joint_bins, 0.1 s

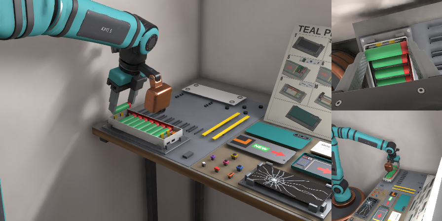R joints 20 0 110 22 65 97, 651 -131 872, 20 28 -94, 82 -58 0, 64. Camera -405 -367 1337, 90 10 -41, 10 -100 -2

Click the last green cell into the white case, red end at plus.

128 128 128 128 128 128 127
